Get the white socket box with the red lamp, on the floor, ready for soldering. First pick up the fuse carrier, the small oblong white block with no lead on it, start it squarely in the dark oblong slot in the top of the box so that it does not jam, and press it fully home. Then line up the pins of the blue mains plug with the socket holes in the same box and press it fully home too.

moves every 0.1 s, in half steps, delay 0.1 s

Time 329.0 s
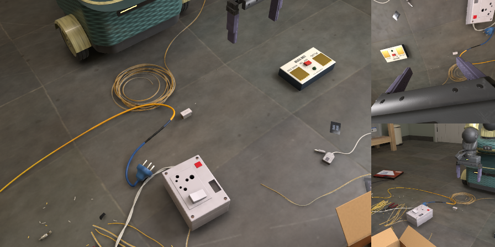C552 R531622408500600500419500441110e505496438

hold
R500504500
R500514500e500514500
R500528500e498530501
R500540500e500542500
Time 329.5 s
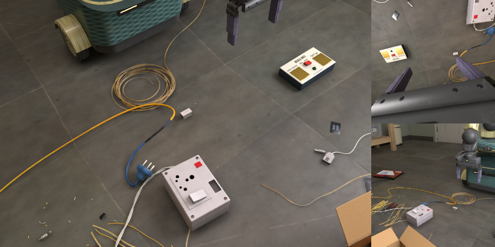C552 R531627408500600500419500441110e506500438

R500550500e503548497
R500552500e505550496
R500546500e501544497
R500538500e500540500
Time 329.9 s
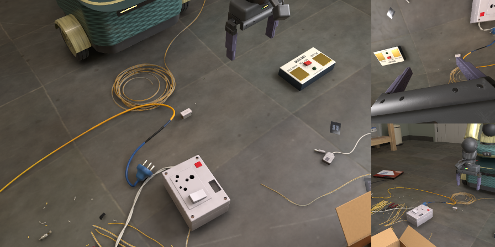C552 R531638407500600500419500441110e506510437

R500538500e500538500
R500536500e498536501
R500536500e498538501
R500538500e499540503
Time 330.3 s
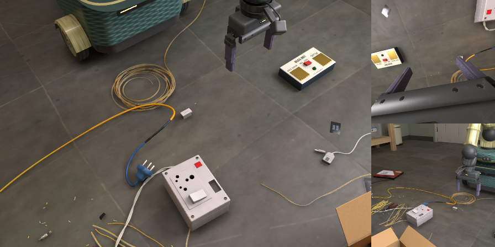C552 R531645407500600500419500441110e506519437

R500542500e501542502
R500540500e498540501
R500530500e495534504
R500518500e495522506
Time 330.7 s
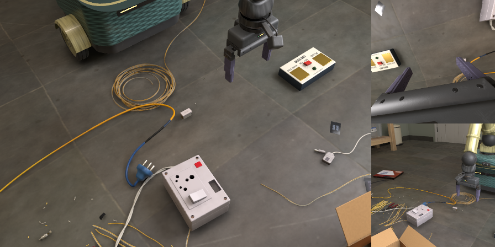C552 R531653407500600500419500441110e506527438

hold
R500500500
hold
hold
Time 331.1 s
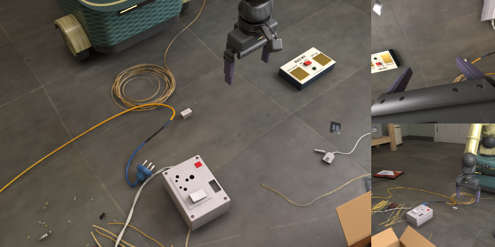C552 R531654408500600500419500441110e505528438

R500500500
R496502499500506500460
R485510499500518500460
R470518499500534500460
R458526499500550500460
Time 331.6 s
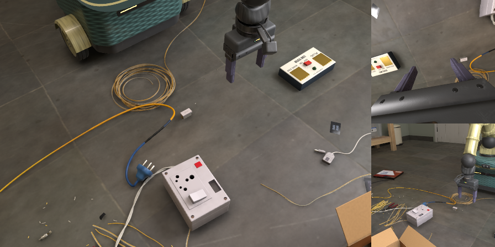C552 R528656407500600500412500452064e505529437

R451530497500558500475
R449532497500562500500
R447532498500564500500
R446532496500562500500
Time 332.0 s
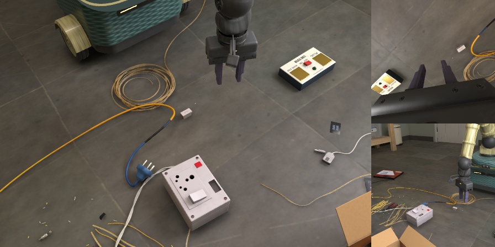C552 R517663407500600499400500496039e504532433

R447532498500562500500
R447532498500562500500
R449532497502562499500
R449532497502564499500
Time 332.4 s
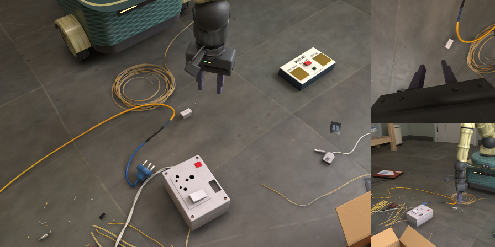C552 R505670406500600500409500542039e499536425

R448530495500562500500
R451530497500558500500
R457526497500550500500
R468520500500538500500
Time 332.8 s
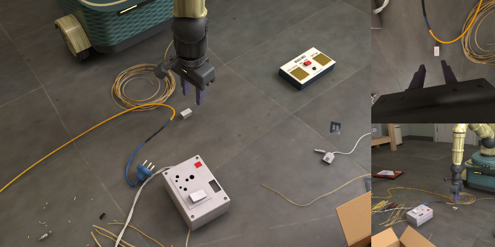C552 R494677405500600500436500577039e491541417

R481510500500524500500
hold
hold
R500500500
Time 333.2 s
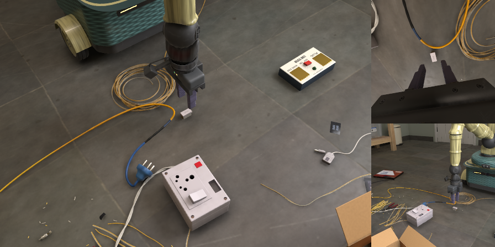C552 R492678405500600500445500583039e488542415

hold
R500510500
R498528501
R496542501
R497540503
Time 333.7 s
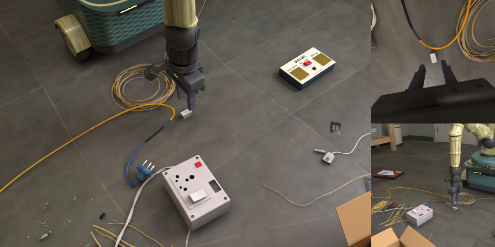C552 R492682406500600500444500583039e487547411

R498534501
R500528500
R500520500
R500508500
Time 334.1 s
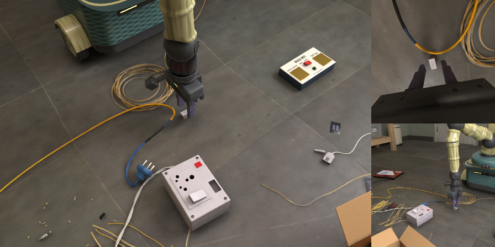C552 R491690406500600500444500583039e485553407

hold
hold
R500500500500500500461
hold
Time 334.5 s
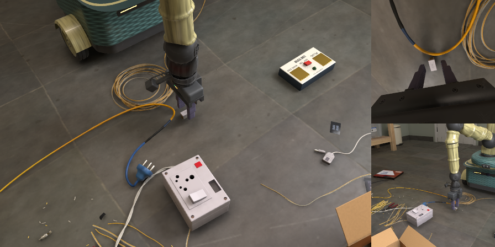C552 R491690406500600500444500583039e485553407

hold
hold
hold
hold
R502478493
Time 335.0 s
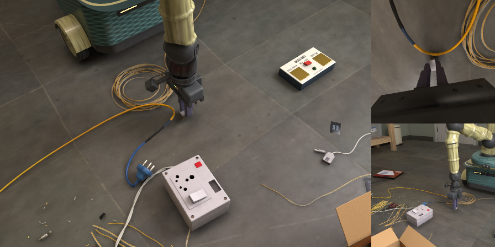C552 R491690406500600500444500583014e485553407

R504454486
R506432479
R506422473500496500500
R510420459501486502500
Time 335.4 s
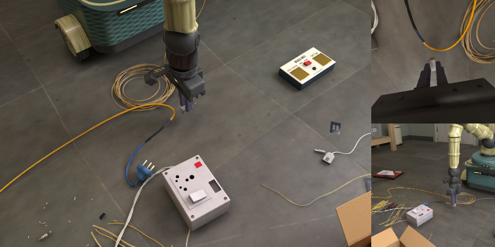C552 R492677402500600500443500582014e490541416

R514430445501476502500
R516450432500460500500
R518472423500448500500
R521490420500442500500
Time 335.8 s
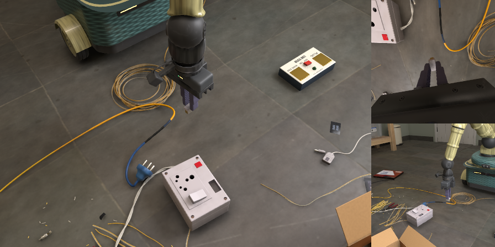C552 R496665387500600500423500564014e495537422

R521498420498442501500
R519502421498442501500
R519502422500440500500
R519502422499440498500
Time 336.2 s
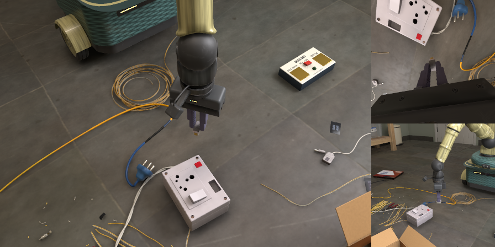C552 R500665370499600500403499524014e493544416

R521502422499442498500
R521502422499442498500
R519502422500442500500
R517500427500448500500
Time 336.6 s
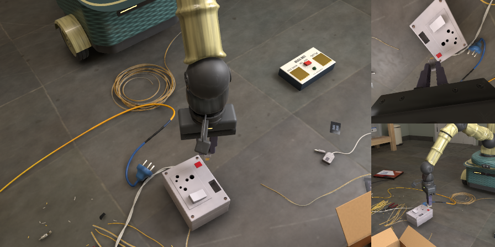C552 R505666353500600501402500479014e490555408

R516502438497454499500
R513500454497464499500
R507500468500476500500
R503500484
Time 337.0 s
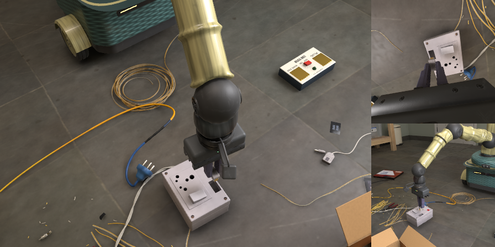C552 R508666342500600500412500452014e487564404

hold
hold
R502518499498498501500
R506538498498496501500
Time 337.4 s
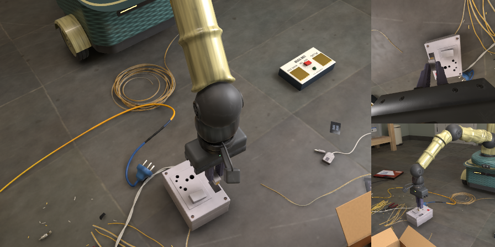C552 R508668342500600500412500452014e487566404

R504540499
R502528499498498501500
R500520500
R500518500
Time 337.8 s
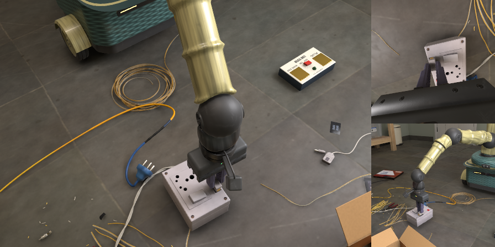C552 R508675342499600499413499450014e488571403

R500514500
R500512500
R500512500
R500512500
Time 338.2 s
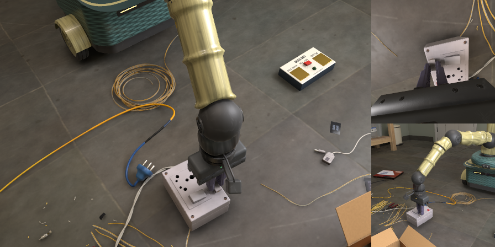C552 R508678342499600499413499450014e488573402

hold
hold
R501508502
R501512502
R500514500
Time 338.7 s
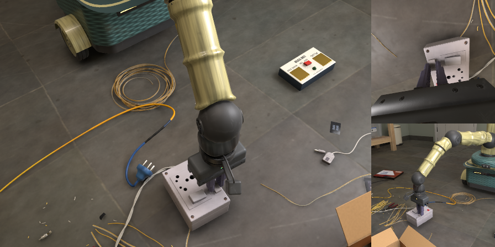C552 R508678342499600498413499450015e488574402

hold
R499514503
hold
hold
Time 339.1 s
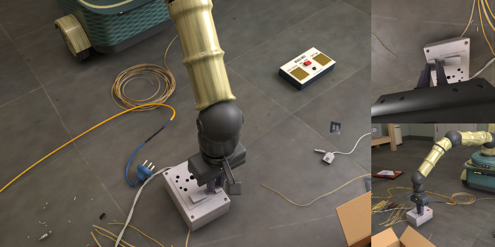C552 R508678341499600498413499450014e488574402

R499518503
R499522503
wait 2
R499526503
R499530503
hold
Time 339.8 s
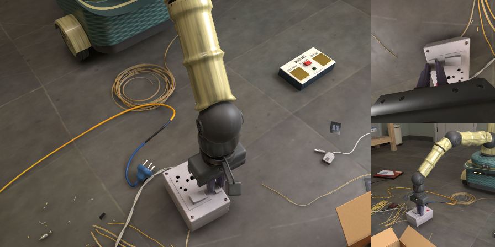C552 R508679341499600498413499451015e488575402

hold
hold
R501510502
R501500502
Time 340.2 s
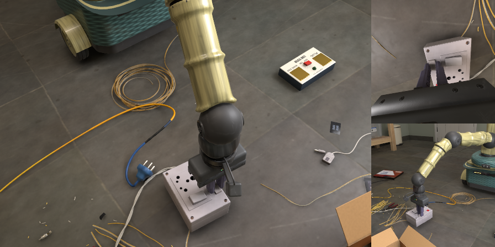C552 R508679341499600499413498450015e489575402

R501498502
R500498500502500499500
hold
hold
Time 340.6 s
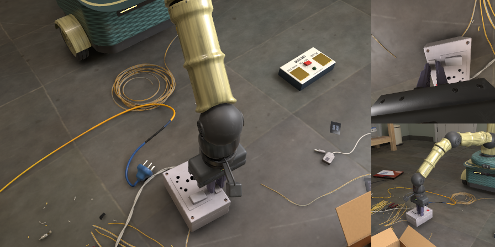C552 R508679341499600500413499450014e488575402

R500500500500500500512
hold
hold
hold
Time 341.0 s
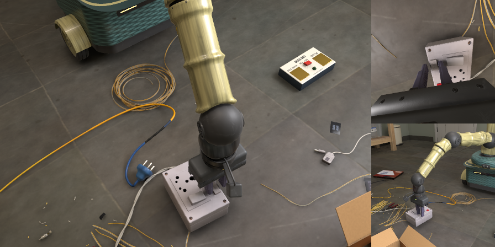C552 R509679341499600500413499450026e488575402

hold
R500478500
R498454501
R492430501502506499500
R480426504508514499516
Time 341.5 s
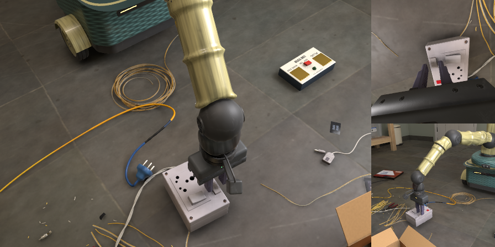C552 R508672342499600500413499451026e488568403

R458440507518528496500
R439468513526542496500
R430486516530550495500
R430496516532550494500
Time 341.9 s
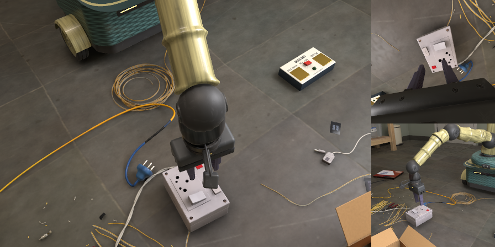C552 R498662344503599514404507474042e478565401

R429502514532550494500
R429504514530550495500
R428508512530550495500
R426516513530550495500
